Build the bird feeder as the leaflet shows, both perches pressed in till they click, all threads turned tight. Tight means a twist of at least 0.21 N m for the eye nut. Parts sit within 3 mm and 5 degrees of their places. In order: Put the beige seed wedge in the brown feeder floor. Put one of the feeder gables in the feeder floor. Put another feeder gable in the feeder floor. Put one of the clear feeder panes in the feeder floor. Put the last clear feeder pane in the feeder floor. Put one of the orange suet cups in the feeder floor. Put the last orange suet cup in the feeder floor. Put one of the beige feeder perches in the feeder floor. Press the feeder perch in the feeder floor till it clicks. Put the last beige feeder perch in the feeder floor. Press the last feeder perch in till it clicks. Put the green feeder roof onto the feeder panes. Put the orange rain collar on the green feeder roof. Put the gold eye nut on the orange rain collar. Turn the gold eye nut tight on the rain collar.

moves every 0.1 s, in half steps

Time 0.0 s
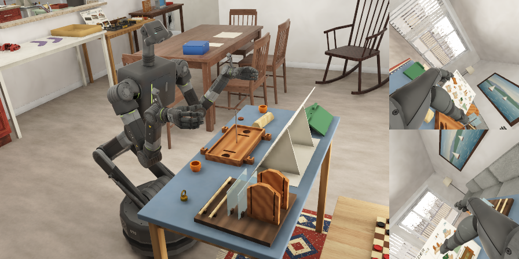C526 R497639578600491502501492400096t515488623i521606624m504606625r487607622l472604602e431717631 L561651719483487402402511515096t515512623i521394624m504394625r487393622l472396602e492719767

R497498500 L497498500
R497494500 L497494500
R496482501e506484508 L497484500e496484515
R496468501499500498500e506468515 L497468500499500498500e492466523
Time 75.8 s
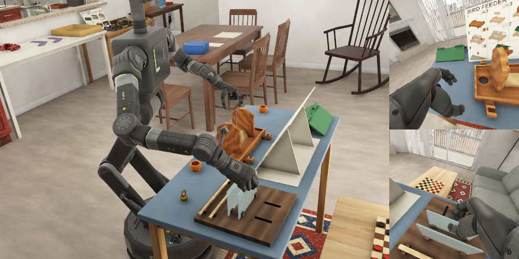C526 R534683510522591536585500447006t515537625i524559625m507557625r490540566l479539559e433637541 L540683689509593463401510500060t515491624i524416625m507416625r491460566l479460559e479647780

Rt500505500i500495500m500495500
Rt500505500i500495500m500495500
Rt500500499i500495500m500500499
Rt500504499i500499500m499498499
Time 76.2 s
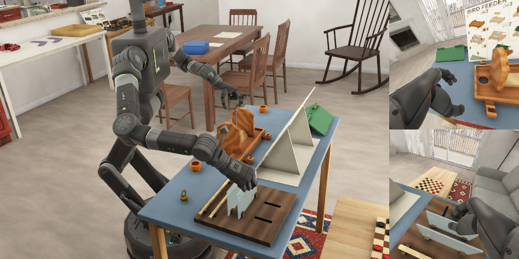C526 R534682510522591536585500447000t515539625i524554626m507554626r490540566l479539559e433637541 L540683689509593463401510500060t515491624i524416625m507416625r491460566l479460559e479647780

Rt501512496i499497498m499495497r500500499l500500499
Rt502520493i498495497m499491496r500500497l500500497
Rt502523491i498491496m499489495l501500497
Rt502521491r500500497
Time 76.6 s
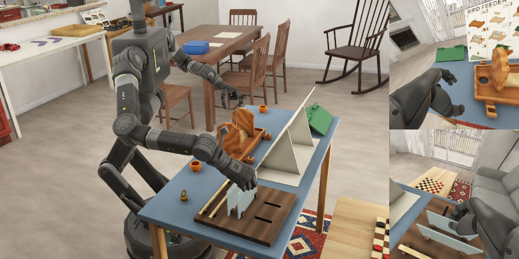C526 R534683510522591536585500447000t515541625i524554625m506554626r490540564l479539557e433637541 L540683689509593463401510500060t515491624i524416625m507416625r491460566l479460559e479647780

R500490502r500500497l501501498
R500478502m500489494l500500498
R502460501r500500497l500500498
R503444503r500500497l500500498
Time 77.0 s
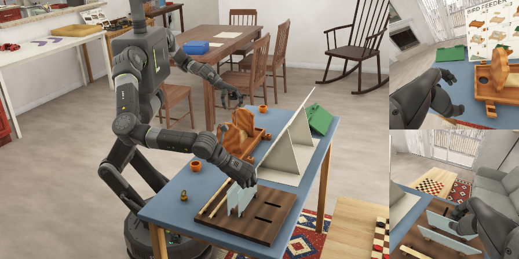C526 R534679511522591536585500447000t515541624i524554625m507554626r490540561l479540555e433635540 L540683689509593463401510500060t515491624i524416625m507416625r491460566l479460559e479647780

R512432516
R529422536r500501497l500501498
R541420560
R543424576
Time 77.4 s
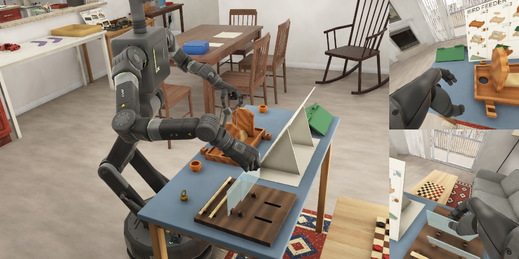C526 R539665516522591535585500447000t515541624i524554625m507554626r490541557l478541552e434632539 L540683689509593463401510500060t515491624i524416625m507416625r491460566l479460559e479647780

R535436588r500501499l500501499e516488496
R525442599
R514448602
R505454608r499501499
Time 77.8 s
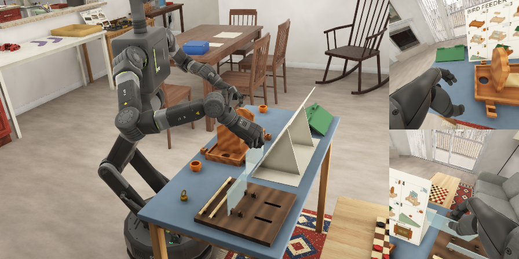C526 R544654535522591535585500447000t515541624i524554625m507554626r490542557l478542551e437630538 L540683689509593463401510500060t515491624i524416625m507416625r491460566l479460559e479647780

R499460609
R496468614502498500500
R494472612
R494476612
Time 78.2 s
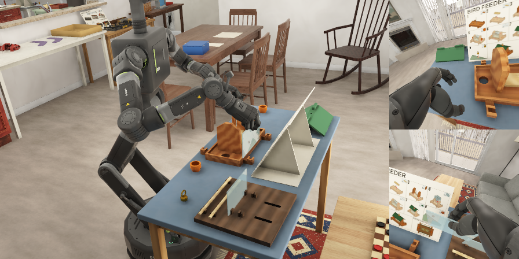C526 R544647556522591536585500447000t515541624i524554625m507554626r490542556l478542551e439632539 L540683689509593463401510500060t515491624i524416625m507416625r491460566l479460559e479647780

R494478612500498500500
R495482616
R496486614500496500500
R499488615
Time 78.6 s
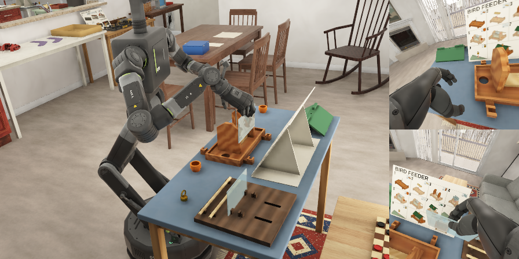C526 R543644576522591536585500448000t515541624i524554625m507554626r490542556l478542551e447636543 L540683689509593463401510500060t515491624i524416625m507416625r491460566l479460559e479647780

R502490615
R504492614500498502500
R505496616
R507500616500498500500
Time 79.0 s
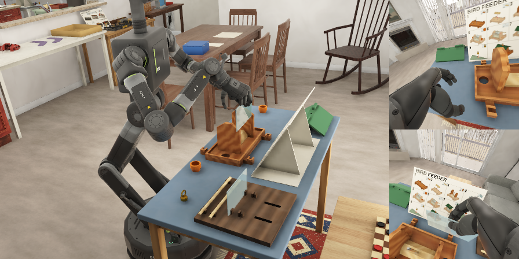C526 R544643601521591536586500449000t515541624i524554625m507554626r490542556l478542551e461641552 L540683689509593463401510500060t515491624i524416625m507416625r491460566l479460559e479647780

R508504611e568516560
R510508604500498500500e561514559
R512514584e547512551
R508522550502498500500
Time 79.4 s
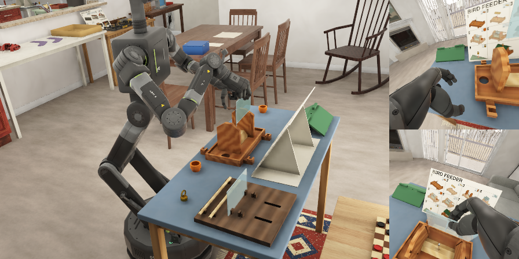C526 R546644621521591536587500450000t515541624i524554625m507554626r490542556l478542551e473644564 L540683689509593463400510500060t515491624i524416625m507416625r491460566l479460559e479647780

R503522522
R499514504
hold
hold
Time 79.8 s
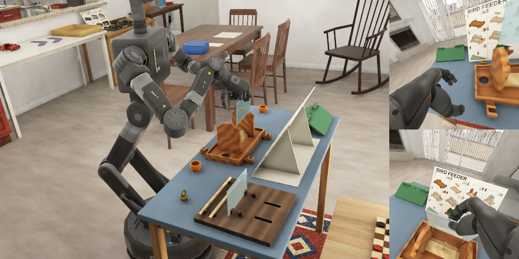C526 R547648624521591537587500451000t515541624i524554625m507554626r490542556l478542551e473645565 L540683689509593463401510500060t515491624i524416625m507416625r491460566l479460559e479647780

hold
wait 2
R497498497
R497498495
hold
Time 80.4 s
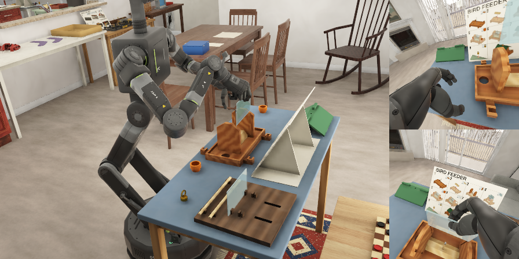C526 R546648624521591537587500450000t515541624i524554625m507554626r490542556l478542551e472645565 L540683689509593463400510500060t515491624i524416625m507416625r491460566l479460559e479647780

hold
hold
R500500500498500499500
R500502500495502497500
R498504500493502497500
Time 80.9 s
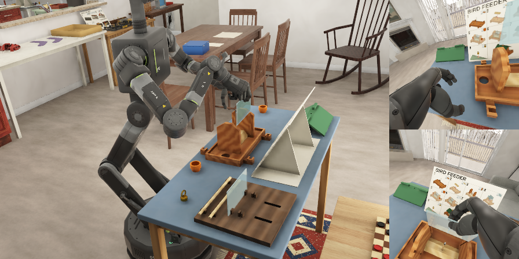C526 R547648624522591535587498450000t515541624i524554625m507554626r490542556l478542551e472645565 L540683689509593463400510500060t515491624i524416625m507416625r491460566l479460559e479647780

R498506500
R498504500498500499500
Rt503520492r500501500
hold
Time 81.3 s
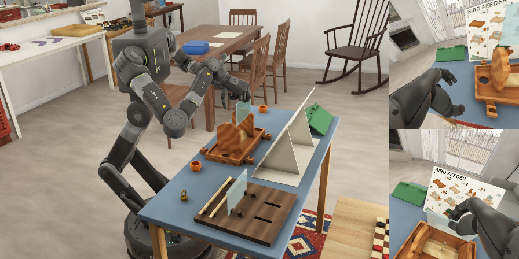C526 R546649624523591533586497450000t516541625i524554625m507554626r490543556l478542551e472646565 L540683689509593463400510500060t515491624i524416625m507416625r491460566l479460559e479647780

hold
hold
R500498500500498500500
R500502500
R500506498
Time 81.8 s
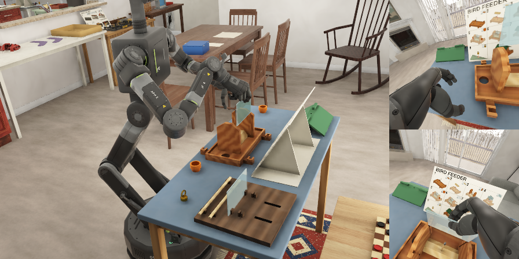C526 R547649624523591533587497451000t516541625i524554625m507554625r490543556l478542551e472646565 L540683689509593463400510500060t515491624i524416625m507416625r491460566l479460559e479647780

R498510499
R498510499
R498510499
R500508498
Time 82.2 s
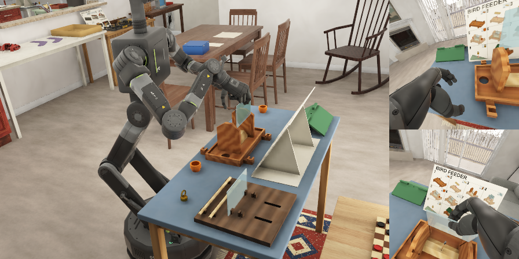C526 R546651624523592533587497451000t516541625i524554625m507554625r490543556l478542551e471647565 L540683689509593463400510500060t515491624i524416625m507416625r491460566l479460559e479647780

R500508498
R500510498
R500510498
R500510498
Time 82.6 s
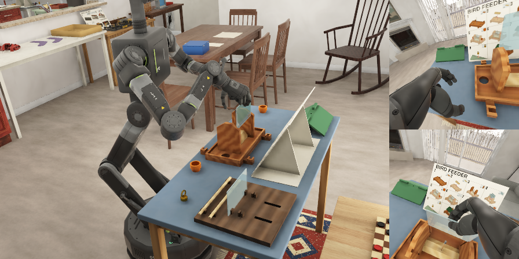C526 R546654624523591533587497451000t516541625i524554625m507554625r490543556l478542551e470648565 L540683689509593463400510500060t515491624i524416625m507416625r491460566l479460559e479647780

R498510500
R498510500
R498510500
R500510498
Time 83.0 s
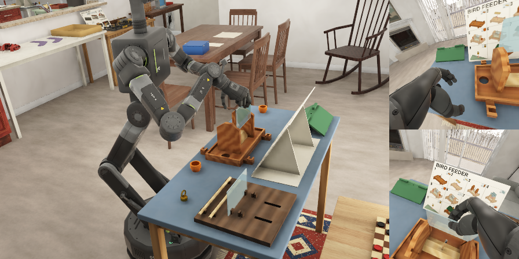C526 R546656624523592533587497451000t516541625i524554625m507554625r490543556l478542551e469649565 L540683689509593463400510500060t515491624i524416625m507416625r491460566l479460559e479647780

hold
R500502498
hold
hold
R500514498
